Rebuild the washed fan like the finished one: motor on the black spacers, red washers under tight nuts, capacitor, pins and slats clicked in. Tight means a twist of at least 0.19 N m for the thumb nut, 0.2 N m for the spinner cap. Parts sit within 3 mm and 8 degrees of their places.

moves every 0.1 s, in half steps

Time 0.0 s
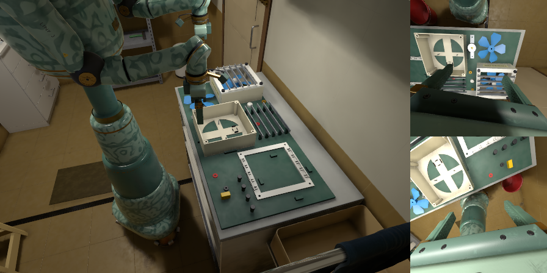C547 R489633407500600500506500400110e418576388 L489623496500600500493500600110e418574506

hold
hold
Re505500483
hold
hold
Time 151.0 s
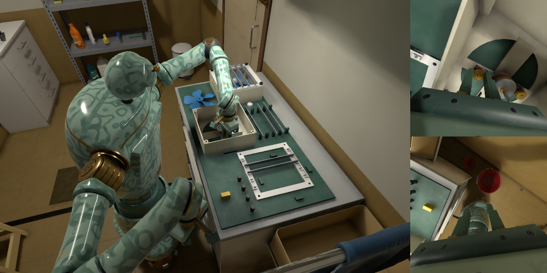C547 R482667313501600501446501416038e426630271 L515699435500600499449501586024e500621502

L498498500500540500500
L498498500500574500500
L498500500500598500500
L498500500500612500500
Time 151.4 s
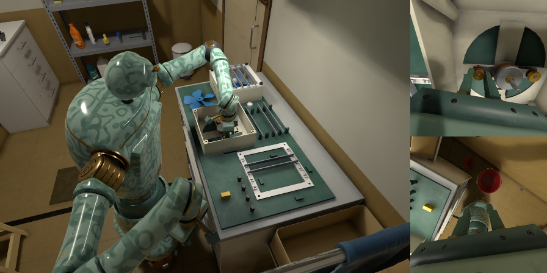C547 R482667313501600501446501416038e426630271 L515699435500600499503501600024e500625504

L498498500500616500500
R498500500 L498498500500618502500
L498498500500620502500
L498498500500618500500
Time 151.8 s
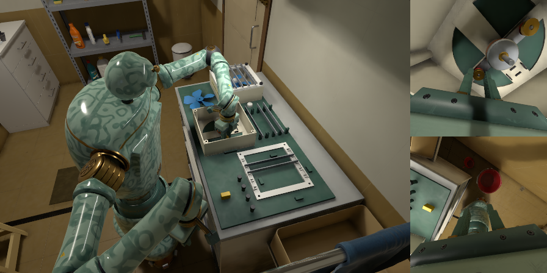C547 R482667313501600501446501416038e426630271 L515699435500600500578500563024e500631505

L498498500498618500500
L500498500500618500500
L500498500500618500500
L500498500500618500500
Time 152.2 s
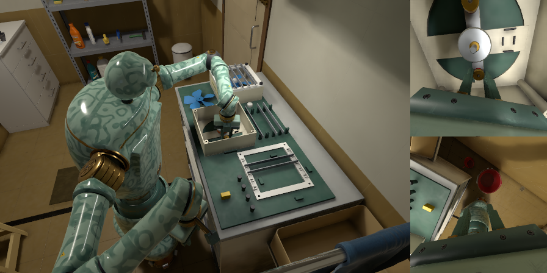C547 R482667313501600501446501416038e426630271 L515699435500600500598500482024e501637506

L498498500500618500500
L500498500500618500500
L500498500500618500500
L500498500500616500500
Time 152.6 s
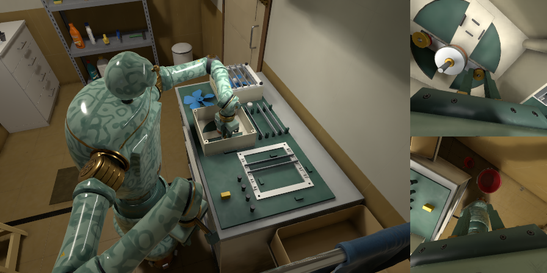C547 R482667313501600501446501416038e426630271 L515699436501600500551499414024e500643506

L500498498500604500500
L500498498500586500500
L500498498500552500500
hold
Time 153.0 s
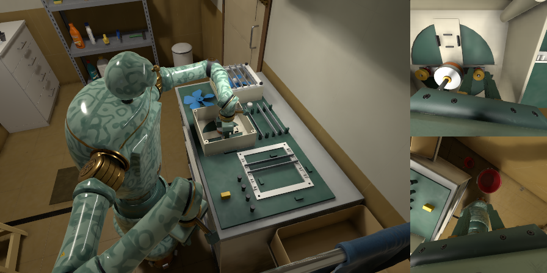C547 R482667313501600501446501416038e426630271 L515699436501600500502500400024e500648506

hold
L500498500500506500500
L500498498500536500500
L500498498500562500500
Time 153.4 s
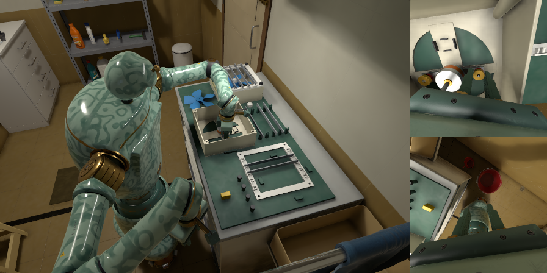C547 R482667313501600501446501416038e426630271 L515699435500600500485500401024e500648506

L500498498500550500500
hold
hold
hold
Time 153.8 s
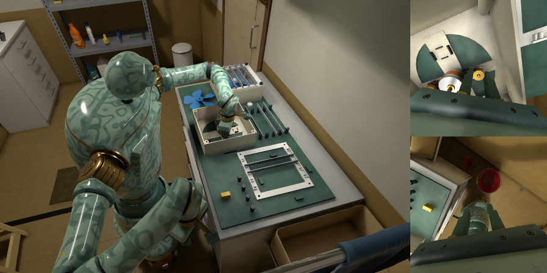C547 R482667313501600500446501416038e426630271 L515699435500600500470500405024e500650506

L500498500500536500500
L500498500500566500500
L500498500500552500500
L500498498500522500500
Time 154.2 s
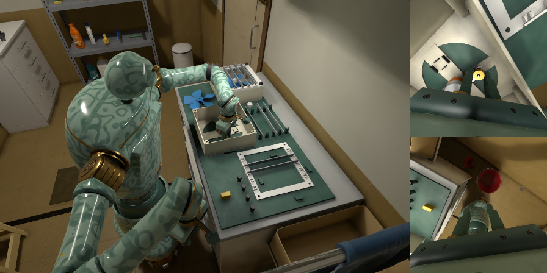C547 R482667313501600501446501416038e426630271 L515699436500600500441500419024e500652506

hold
hold
L498498500500522500500
L498498500500540500500
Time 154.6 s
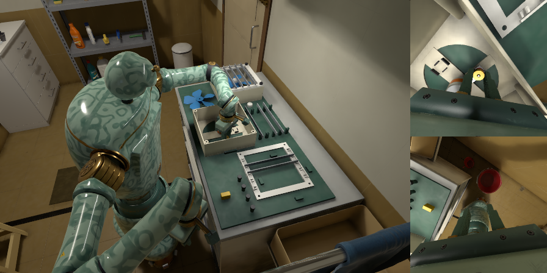C547 R482667313501600501446501416038e426630271 L515699435500600500433500426024e500653505

L498498500500532500500
hold
hold
L500498500500514500500e498512500
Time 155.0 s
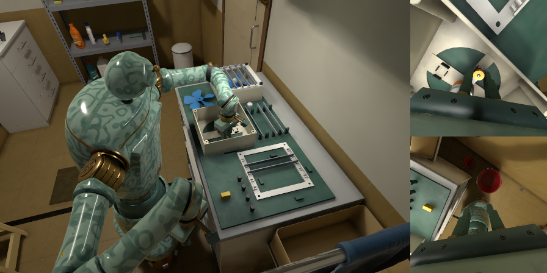C547 R482667313501600501446501416038e426630271 L515699435500600500426500433024e500654505

L500498500500524500500
L498498500500518500500
L498498500500508500500
hold
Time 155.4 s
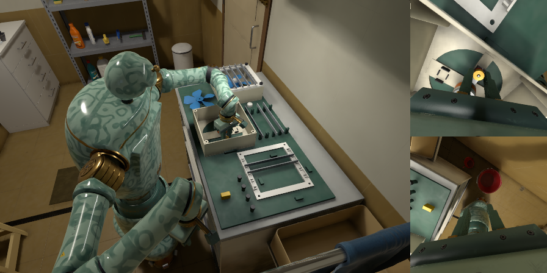C547 R482667313501600501446501416038e426630271 L515699435500600500419500441024e500656505

hold
L498498500500508500500
L498498500500516500500
hold
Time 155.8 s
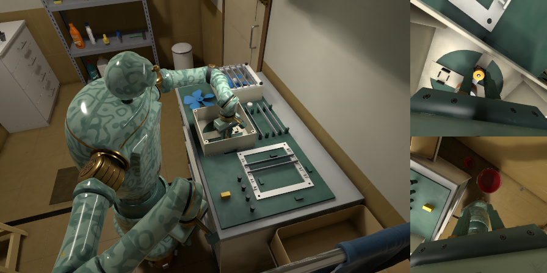C547 R482667313501600501446501416038e426630271 L515699435500600500416500446024e500656505

hold
hold
L500498500500510500500
L500498500500516500500
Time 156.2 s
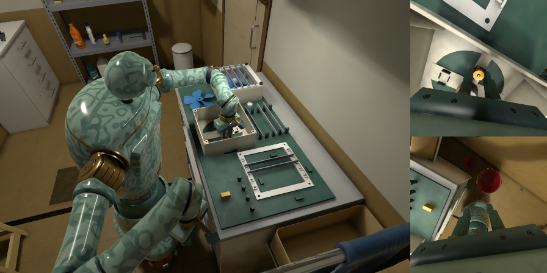C547 R482667313501600501446501416038e426630271 L515699435500600500413500450024e500656505

hold
L498498500500504500490
hold
hold
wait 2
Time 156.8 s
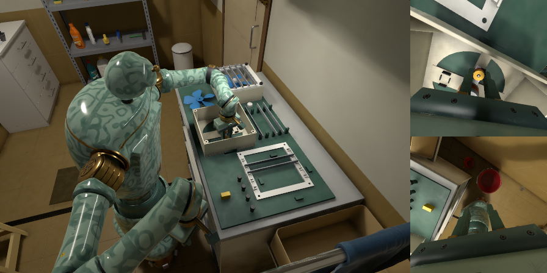C547 R482667313501600501446501416038e426630271 L515699435500600500412500453023e500657505

L498498500500508500500
L498498500500514500500
L498498500500512500500
hold
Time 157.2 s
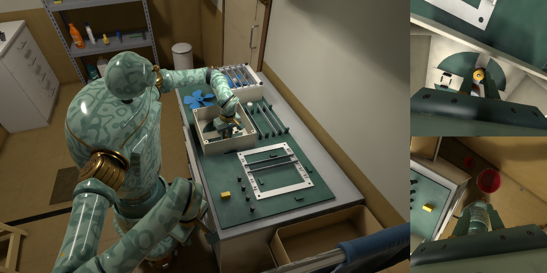C547 R482667313501600501446501416038e426630271 L515699436500600500409500459023e499657505

hold
L500498498498508500500
L500498498498514500500
L500498500500510500500
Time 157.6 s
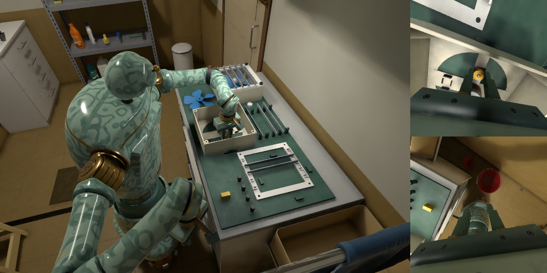C547 R482667313501600501446501416038e426630271 L515699435500600499407500464023e499658505

L498498500
hold
hold
L498498500500510500500
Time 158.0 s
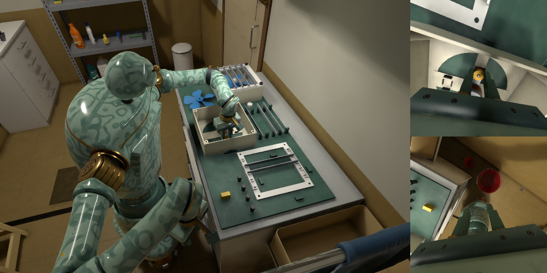C547 R482667313501600501446501416038e426630271 L515699435500600500406500466022e499658505

L498498500500516500500
hold
hold
hold
L500498500500504500510
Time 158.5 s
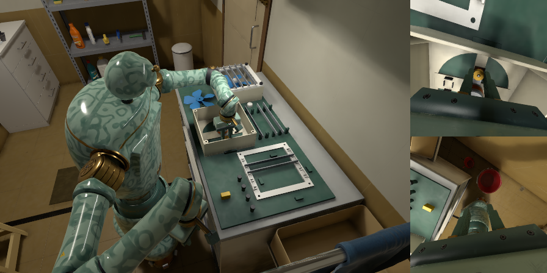C547 R482667313501600501446501416038e426630271 L515699435500600500404500471022e499658505

L500498500500504500509
hold
hold
L498492500
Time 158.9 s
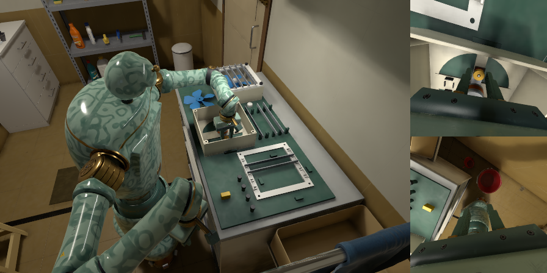C547 R482667313501600501446501416038e426630271 L515699435500600500404500473031e499658505

L498476500
L499452496500492500500
L498426490500478498500
L497414470500462498500
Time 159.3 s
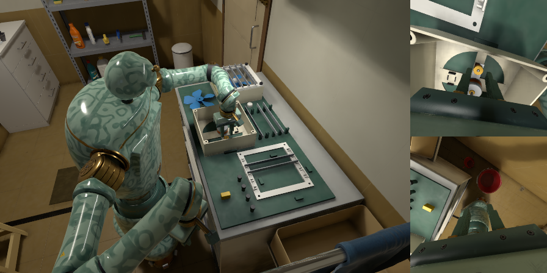C547 R482667313501600500446501416038e426630271 L515690434500600499406500466031e501650504

L496418442500452500500
L495434412500444502500
L493452388500438500500
L491470376500436500500
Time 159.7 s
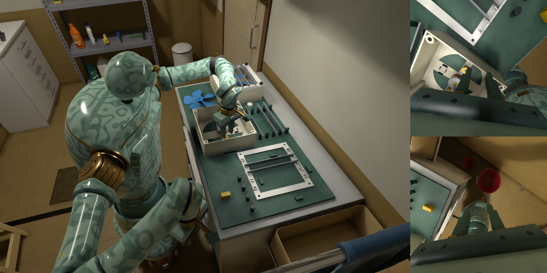C547 R482667313501600500446501416038e426630271 L514676417500600500426500432031e508633488

L490486372500436498500
L490500370500436498500
L490512372498438498500
L490526372498436498500
